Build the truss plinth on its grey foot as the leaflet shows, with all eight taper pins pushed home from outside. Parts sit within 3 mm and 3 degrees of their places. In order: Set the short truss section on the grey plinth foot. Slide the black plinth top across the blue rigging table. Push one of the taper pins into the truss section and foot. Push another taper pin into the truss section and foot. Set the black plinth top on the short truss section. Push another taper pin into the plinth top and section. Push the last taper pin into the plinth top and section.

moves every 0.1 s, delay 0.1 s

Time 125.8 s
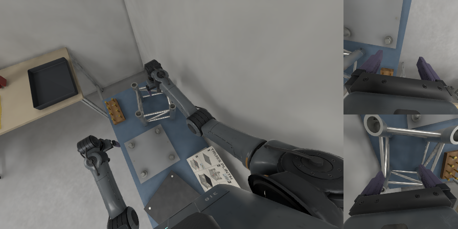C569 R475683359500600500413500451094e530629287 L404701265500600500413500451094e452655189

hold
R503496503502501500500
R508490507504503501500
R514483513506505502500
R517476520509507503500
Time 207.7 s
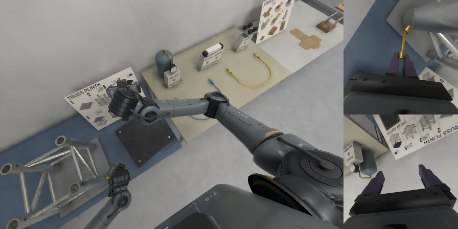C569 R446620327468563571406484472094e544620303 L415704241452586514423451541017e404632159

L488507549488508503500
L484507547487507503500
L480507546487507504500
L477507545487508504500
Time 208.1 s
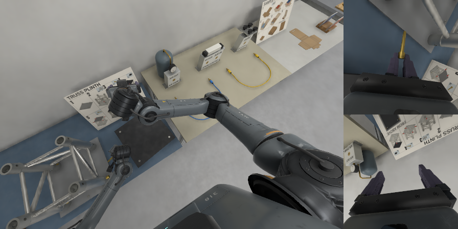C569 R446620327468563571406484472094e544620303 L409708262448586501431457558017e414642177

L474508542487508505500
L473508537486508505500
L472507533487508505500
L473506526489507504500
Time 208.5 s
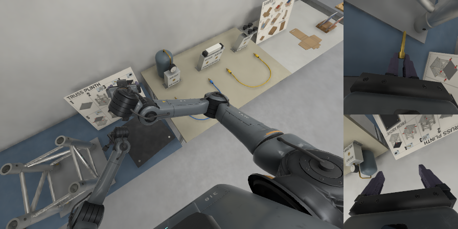C569 R446620327468563571406484472094e544620303 L397711280442581489442468574017e421643198

L474505518492505503500
L480505510495503502500
L488504503498502502500
L494502500
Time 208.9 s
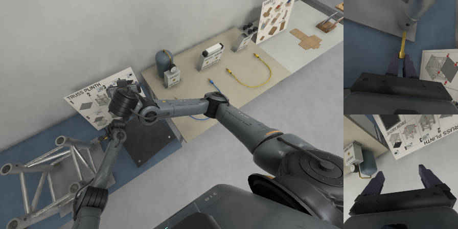C569 R446620327468563571406484472094e544620303 L388714287438577484448474581017e424640212

L496501500
L497500500
hold
hold
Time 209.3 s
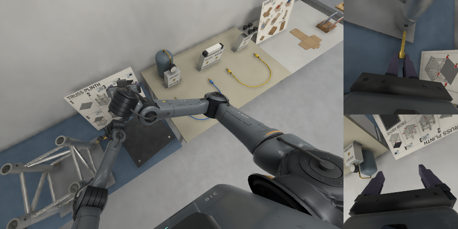C569 R446620327468563571406483472094e544620303 L386714287437576485449474582017e424639212

L500500500499500500500
hold
hold
L495500497
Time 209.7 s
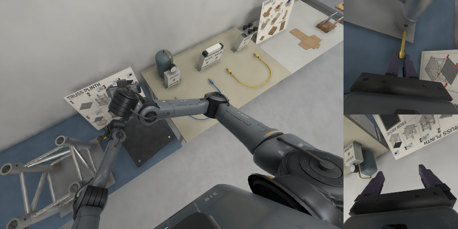C569 R446620327468563571406483472094e544620303 L386714287437576484449474582017e424639213

L491499495
L490499494500501500500
L492500496
L493500496
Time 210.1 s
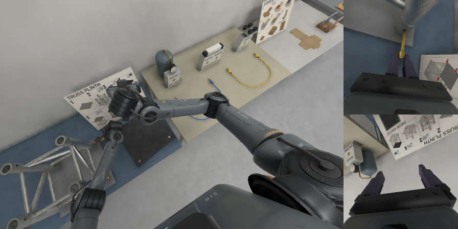C569 R446620327468563571406483472094e544620303 L383714285437576485449475582017e423639211

L493500496
L495500497
L498500498
hold
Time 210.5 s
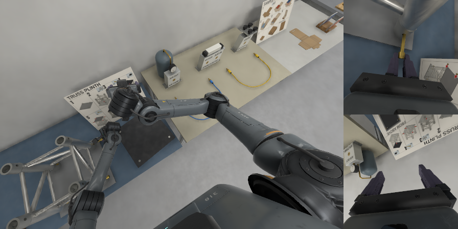C569 R446620327468563571406483472094e544620303 L380714284437576485449474582017e421639209

hold
hold
L493500496e500501498
L485500491e497501493
L481500488
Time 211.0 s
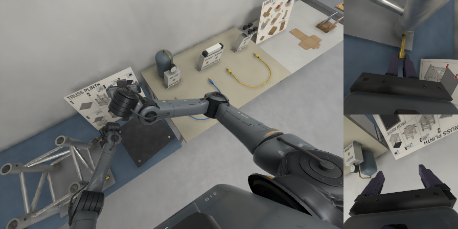C569 R446620327468563571406484472094e544620303 L379714283437576485449475582017e421640208

L480499488
L484500490
L488500493
L493500496
